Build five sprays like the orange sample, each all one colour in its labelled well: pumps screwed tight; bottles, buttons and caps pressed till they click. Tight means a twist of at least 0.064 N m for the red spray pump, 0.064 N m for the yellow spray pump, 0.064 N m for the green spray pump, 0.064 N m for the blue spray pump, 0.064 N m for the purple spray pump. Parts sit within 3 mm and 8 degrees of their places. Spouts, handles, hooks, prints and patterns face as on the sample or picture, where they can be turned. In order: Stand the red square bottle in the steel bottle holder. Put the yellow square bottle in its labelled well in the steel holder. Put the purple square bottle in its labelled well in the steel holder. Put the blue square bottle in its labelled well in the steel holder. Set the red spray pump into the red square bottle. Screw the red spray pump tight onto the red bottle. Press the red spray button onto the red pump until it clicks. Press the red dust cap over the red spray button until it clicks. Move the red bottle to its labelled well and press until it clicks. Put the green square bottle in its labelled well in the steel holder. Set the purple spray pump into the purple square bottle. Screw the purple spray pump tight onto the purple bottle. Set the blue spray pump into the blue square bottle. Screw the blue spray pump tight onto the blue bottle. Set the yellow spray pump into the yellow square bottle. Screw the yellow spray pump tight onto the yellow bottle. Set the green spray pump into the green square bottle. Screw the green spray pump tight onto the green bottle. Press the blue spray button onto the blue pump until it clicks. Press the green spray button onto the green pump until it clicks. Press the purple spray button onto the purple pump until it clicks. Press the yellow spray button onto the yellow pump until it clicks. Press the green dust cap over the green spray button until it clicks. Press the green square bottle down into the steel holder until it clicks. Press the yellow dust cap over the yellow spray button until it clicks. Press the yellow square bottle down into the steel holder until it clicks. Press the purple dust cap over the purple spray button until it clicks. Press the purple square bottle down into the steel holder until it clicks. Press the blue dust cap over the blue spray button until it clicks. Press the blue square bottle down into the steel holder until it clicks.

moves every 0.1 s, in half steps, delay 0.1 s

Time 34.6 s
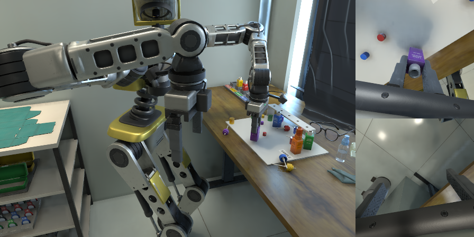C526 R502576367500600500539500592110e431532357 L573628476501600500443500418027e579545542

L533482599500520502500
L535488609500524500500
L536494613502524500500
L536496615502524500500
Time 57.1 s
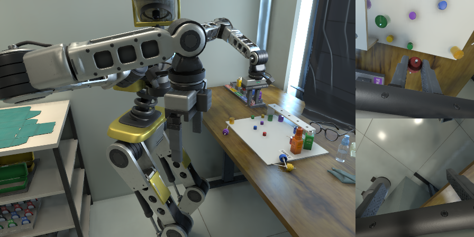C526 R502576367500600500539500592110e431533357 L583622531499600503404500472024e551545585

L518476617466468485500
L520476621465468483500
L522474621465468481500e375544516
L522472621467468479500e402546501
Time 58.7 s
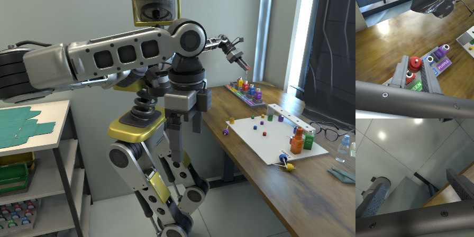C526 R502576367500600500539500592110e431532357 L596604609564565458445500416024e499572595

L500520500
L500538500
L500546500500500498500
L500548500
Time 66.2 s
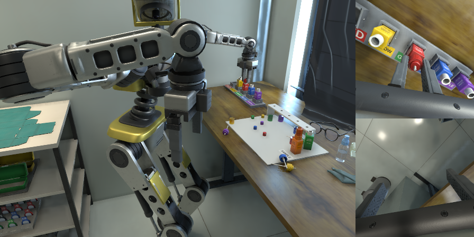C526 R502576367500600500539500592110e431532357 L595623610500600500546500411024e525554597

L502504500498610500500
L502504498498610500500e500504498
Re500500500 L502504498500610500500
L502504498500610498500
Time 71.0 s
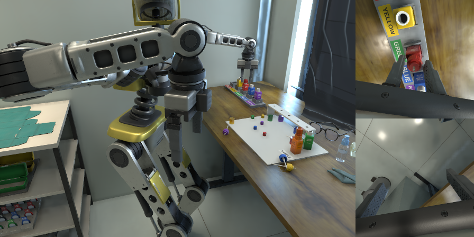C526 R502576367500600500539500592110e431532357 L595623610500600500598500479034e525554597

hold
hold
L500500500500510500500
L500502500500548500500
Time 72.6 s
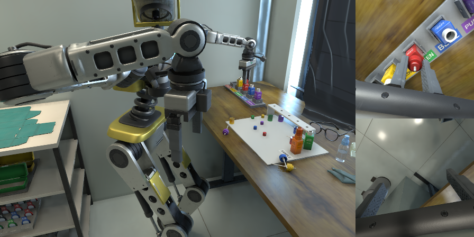C526 R502576367500600500539500592110e432533357 L595624609500600500425500434024e526553597

L502504500500604500500
L502502500500606498500e498502500
L502502500500606498500
L502502500500604498500
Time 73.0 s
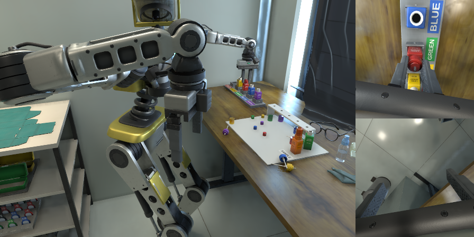C526 R502576367500600500539500592110e432533357 L595624610500600500400500506024e526554597

L502502500500604500500e502502500
Re500500500 L502502500500606500500
L500502500500596500500e500502500
L500502500500556498500
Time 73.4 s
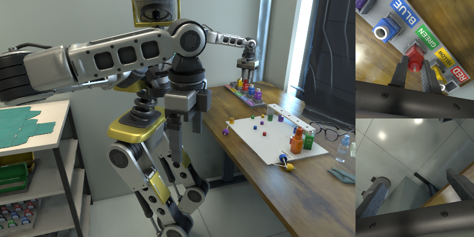C526 R502575367500600500539500592110e432533357 L595624610500600500434500575024e526554597

L500502500500518498500
hold
L500502500500500500500
L500502500500500500510
hold
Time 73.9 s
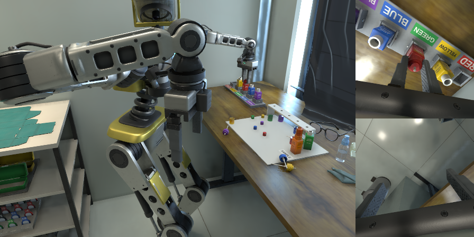C526 R502576367500600500539500592110e432533357 L595624610500600500447500585024e525554597

hold
hold
L500500500500496500500
L500500500500482500500
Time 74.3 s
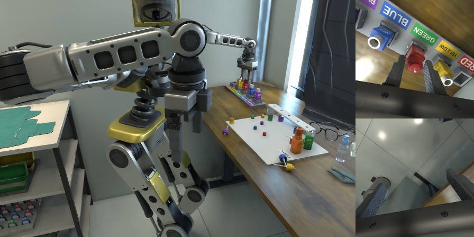C526 R502576367500600500539500592110e432533357 L595624610500600500447500585034e525554597

L500500500500462500500
L500500500500432500500
L500500500500406500500e502502500
L500500500500394500500
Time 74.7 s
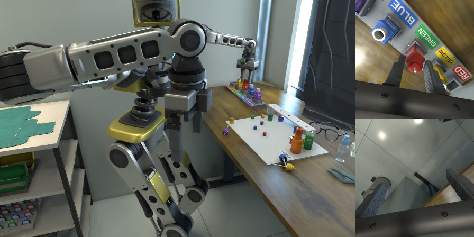C526 R502576367500600500539500592110e432533357 L595624610500600500424500565034e526553597

L500500500500392500500
L500500500500392500500e498506498
L500500500500390500500
L500500500500390498500
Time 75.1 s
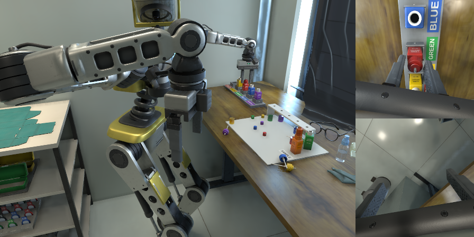C526 R502576367500600500539500592110e432533357 L595624610500600501400500491034e526554597

L500500500500392500500
L500498500500392500500e500502500
L500500500500392500500
L500500500500390498500
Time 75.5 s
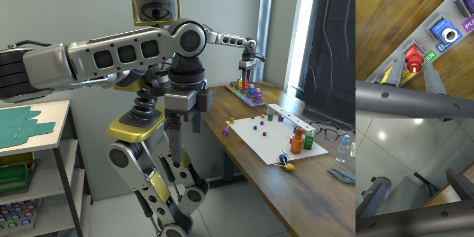C526 R502576367500600500539500592110e431532357 L595624610500600500439500421034e526554597

L502500500500390498500e498502500
L500500500500392500500
L500500500500392500500
L500500500500392500500e502502500
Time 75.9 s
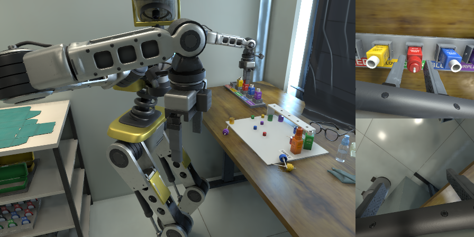C526 R502576367500600500539500592110e431533357 L595624610500600500516500401034e525554597

L500500500500392500500
L500500500500390500500
L500498500500398500500e502500500
L500500500500426500500
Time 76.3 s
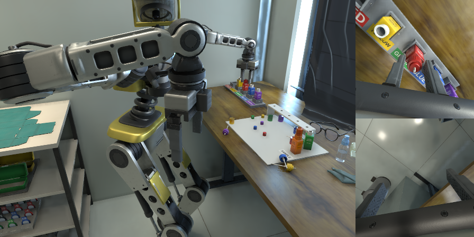C526 R502575367500600500539500592110e432533357 L595624610500600500583500444034e525554597

L500500500500458500500
L500500500500482500500
hold
hold
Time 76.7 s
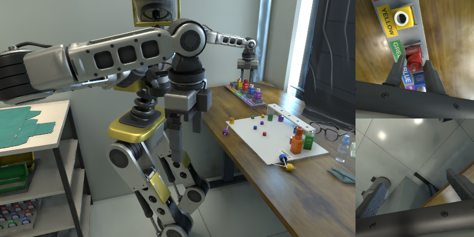C526 R502576367500600500539500592110e432533357 L595624610500600500598500478034e526554597

L500500500500500500486
hold
hold
hold
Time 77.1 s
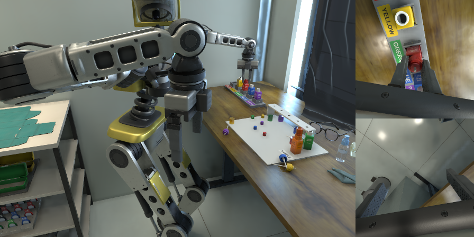C526 R502576367500600500539500592110e432533357 L595624610500600500598500479024e526554597

L500500500500510500500
L500502500500548500500
L500502500500586500500e502502500
L500502500500602500500
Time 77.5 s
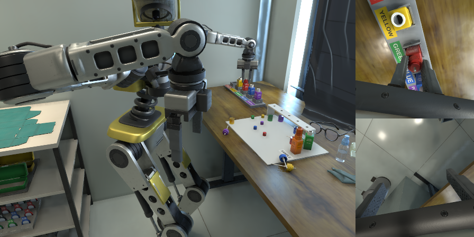C526 R502576367500600500539500592110e432533357 L595624610500600500593500464024e526554597

L500502500500604500500
L500502500500604500500e502502500
L500502500500604500500
L500504500500604500500
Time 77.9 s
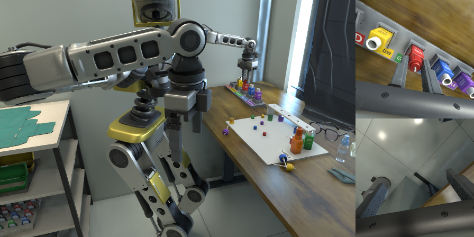C526 R502576367500600500539500592110e432533357 L595624609500600500542500409024e526554597

L500504502500606500500e498506498
L500502502500606500500
L502502500500604500500
L500502500502604500500
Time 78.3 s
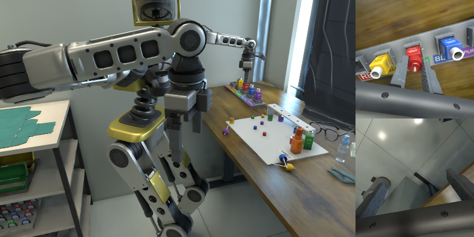C526 R502575367500600500539500592110e431532357 L595624610500600500465500406024e526554597

L502502500500604498500
L502502502500606498500e496506500
L502502502500606500500
L502502500500604500500
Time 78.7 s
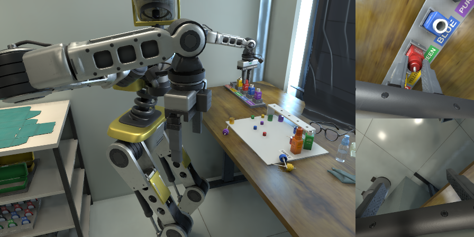C526 R502576367500600500539500592110e431532357 L595624610500600500409500459024e525554597

L502502500500604500500
L502502500500606498500e498502502
L502502500500606498500
L502502500500604498500
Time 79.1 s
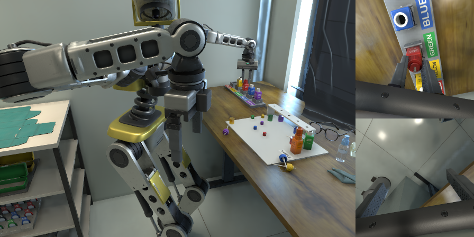C526 R502576367500600500539500592110e432533357 L595624610500600500406500535024e526553597

L502502500500596500500e500504498
L502502498500560500500
hold
hold
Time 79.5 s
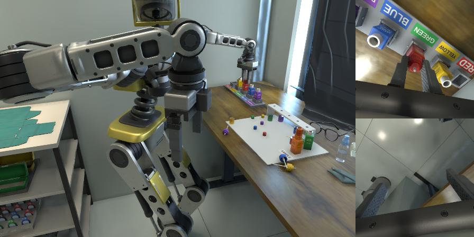C526 R502575367500600500539500592110e431532357 L595624610500600500445500584025e526554597

hold
L500500498500500500513
hold
hold
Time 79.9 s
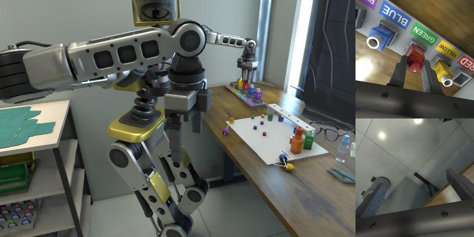C526 R502576367500600500539500592110e431532357 L595624610500600500447500585038e526554597

hold
hold
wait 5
L498474502
L498450494500498500493
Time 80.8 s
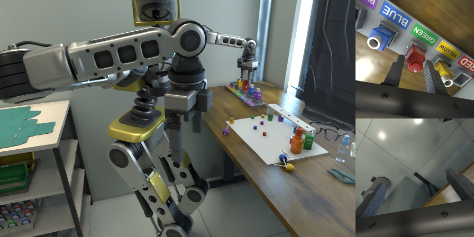C526 R502576367500600500539500592110e431532357 L595624610500600500446500584037e526554597

L497450460500488500500
L494466424500474500500
L493488396500464500500
L492506382500460500500e500502500
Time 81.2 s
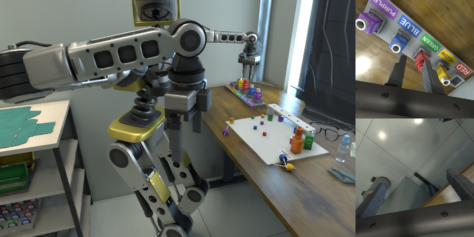C526 R502576367500600500539500592110e431532357 L594615598501600501436500577030e522554598

L490516376498460500500e514502496
L492518374498460500500e524494495
L492520374498458500500e538484491
L490520376498458500500e548482486
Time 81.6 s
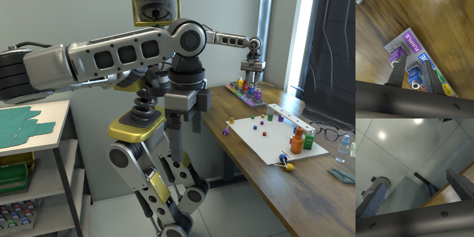C526 R502576367500600500539500592110e432533357 L593618571501600501416500554030e525554598

L490520376498458500500
L492520376498458500500
L492520376498458500500
L492518374498458500500
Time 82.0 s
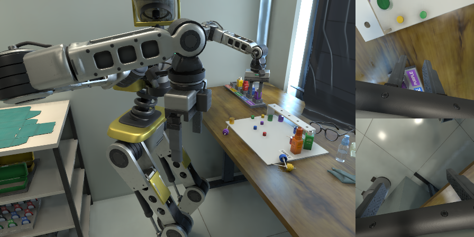C526 R502576367500600500539500592110e432533357 L591622544500600501403500526030e538549593

L490516374500458500500
L492514376500458500500
L492512376498458500500
L492512378498458500500
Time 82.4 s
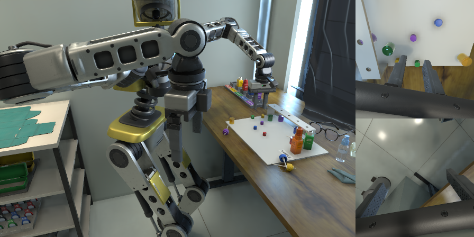C526 R502576367500600500539500592110e432533357 L589626517500600501400500495030e558544579

L492510386498460500500
L493508400498466500500
L494506422498474500500e534498433
L496504446500480500500
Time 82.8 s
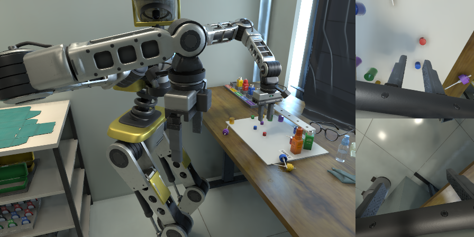C526 R502576367500600500539500592110e432533357 L587628493500600500405500468030e572544560

L499502472
hold
hold
hold
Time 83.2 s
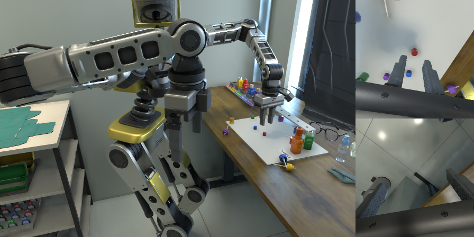C526 R502575367500600500539500592110e432534357 L587628488500600501408500462030e576544552

hold
hold
L500518502
L500538502
L500548500
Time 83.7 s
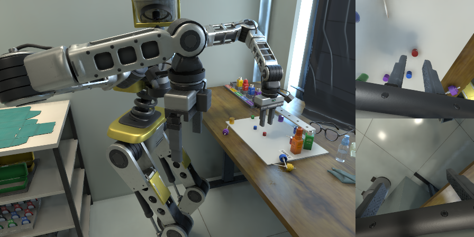C526 R502576367500600500539500592110e432534357 L587630488500600500407500462030e576544553

L500548500
L500546500
L500538500
L500522500
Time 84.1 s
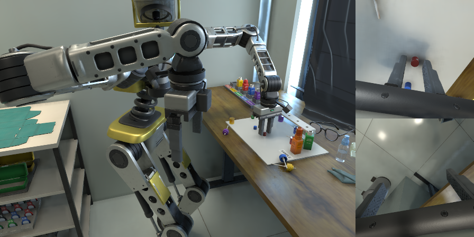C526 R502576367500600500539500592110e432534357 L587641488500600500407500462030e577550550

hold
L500504500498500500500
L500504500498500500470
L500504500500500500500
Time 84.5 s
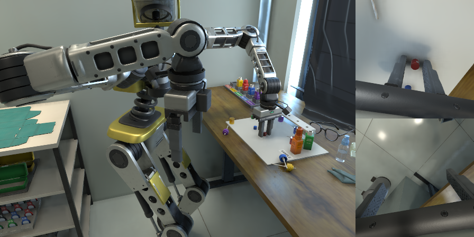C526 R502576367500600500539500592110e432534357 L587642488500600500407500462029e577551550

hold
hold
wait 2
L498482504
L500460512500504500500
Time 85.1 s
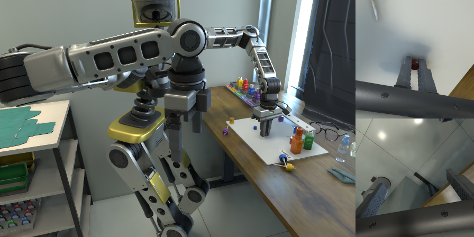C526 R502576367500600500539500592110e432534357 L587642488500600500407500462013e577551550

L505450542500514500500e480468549
L506456578500526500500e466468575
L507464604500534500500
L508470618500538500500
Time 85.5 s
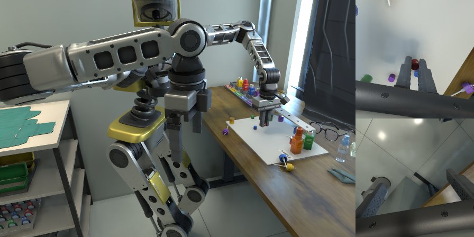C526 R502576367500600500539500592110e432533357 L588633498501600500404500472013e572545560

L508476622502540500500
L508478622502542500500
L510478624502542500500
L510478624500542500500
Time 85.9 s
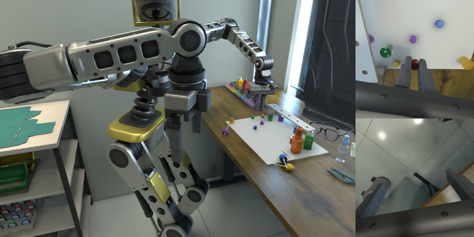C526 R502576367500600500539500592110e431533357 L589627524501600500400501501013e555545582

L510478624500542500500
L508478624502542500500
L508478622502542500500
L510478622502542500500
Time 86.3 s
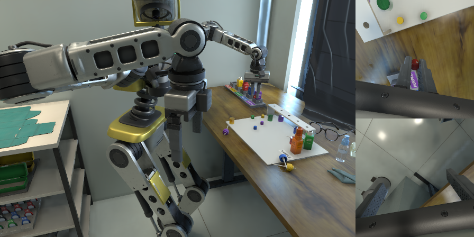C526 R502576367500600500539500592110e431533357 L591622551501600499405501532013e535549594

L510478624502542500500
L510478624502542500500
L510478622502542500500e476512505
L508480620502542500500
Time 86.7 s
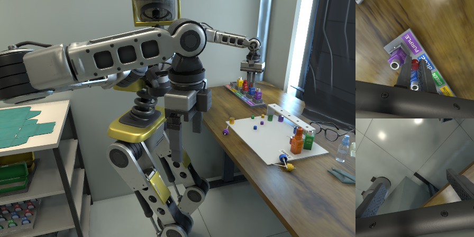C526 R502576367500600500539500592110e431533357 L593617578500600499419501559013e524551598

L508482612500540500500
L509482600502534500500
L508486576502526500500
L506490552502520500500
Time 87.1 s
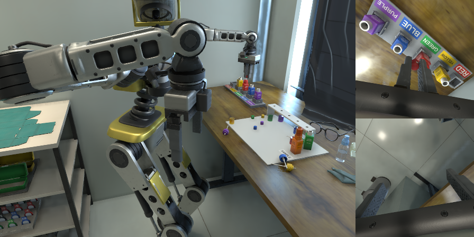C526 R502575367500600500539500592110e431533357 L594613603500600499439501579013e522552598

L503496528502512500500
hold
hold
hold
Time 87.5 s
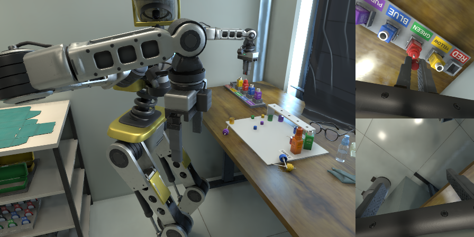C526 R502576367500600500539500592110e431533357 L595612610500600500447500585013e524551598

hold
L502514498500496500500
L502528498500494500500
L500530498500496500500
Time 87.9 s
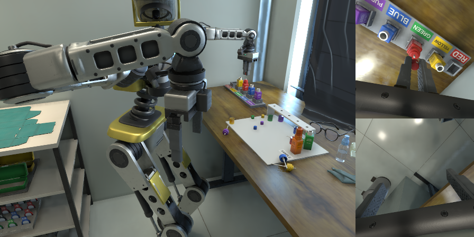C526 R502576367500600500539500592110e432533357 L595613610500600500446500584013e524551598

L500524500e502510498
L500520502e502506500
L498518504e502500500
L496524506e502500500
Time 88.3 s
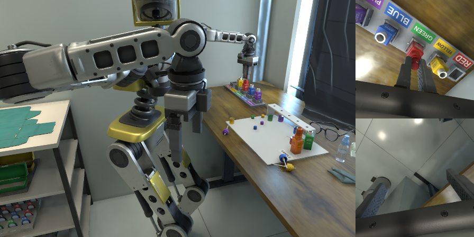C526 R502576367500600500539500592110e432533357 L595618610500600500444500583013e525552598

L496528508e502500500
L496528508e498502498
hold
hold
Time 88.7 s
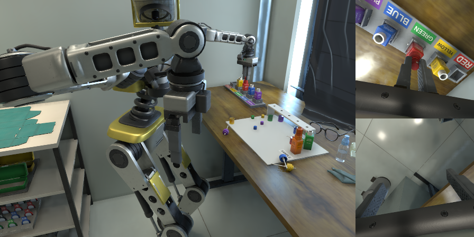C526 R502576366500600500539500592110e432533357 L595619610501600500445501583013e525552598

hold
L498512504
L500502500
L500500500
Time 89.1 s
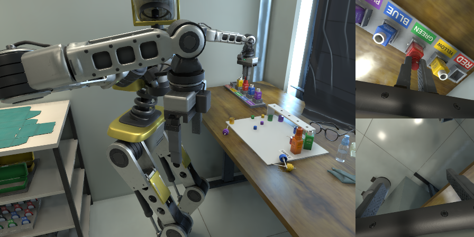C526 R502576366500600500539500592110e431532357 L595619610501600500445501583013e525552598

L500500500500500500514
hold
hold
hold
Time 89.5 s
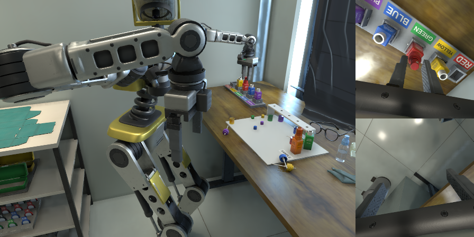C526 R502576367500600500539500592110e431532357 L595619610500600500444500583027e525552598

L500496498500500500508
L502478492
L503460478
L504466444
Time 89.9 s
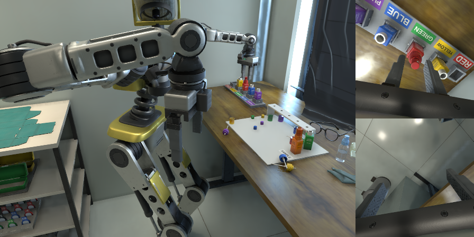C526 R502575367500600500539500592110e431532357 L595617609500600500444500583035e524552598

L507486410
L510502388
L512508378e526498493
L512512374e538496489
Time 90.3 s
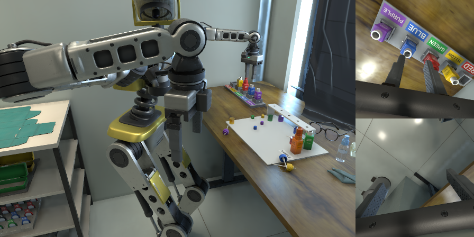C526 R502575367500600500539500592110e431532357 L597613592500600500444500583035e525551598

L512514372e546490485
L510516372
L510516374
L510516374
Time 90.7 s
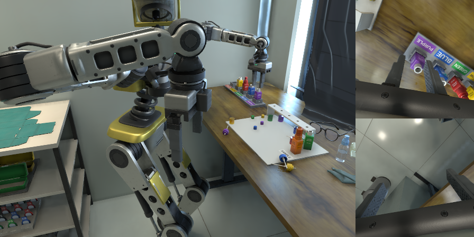C526 R502575367500600500539500592110e432533357 L599616564500600500445500583035e535549594

L510516374
L512516374
L512514374e580484435
L512514374e580480423
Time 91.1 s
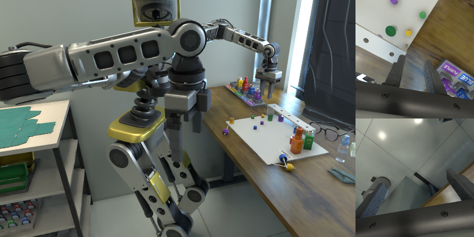C526 R502575367500600500539500592110e432533357 L602619536500600500444500583035e552546585

L512512374e575486416
L512512374
L512510374
L510510374
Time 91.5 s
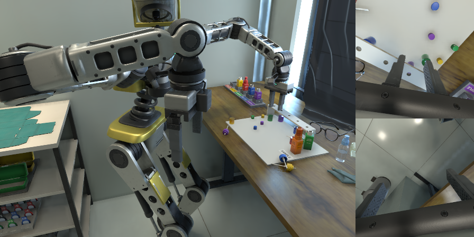C526 R502576367500600500539500592110e432533357 L605622509500600500444500583035e568543566

L510510376
L510508384
L509508398
L507506420
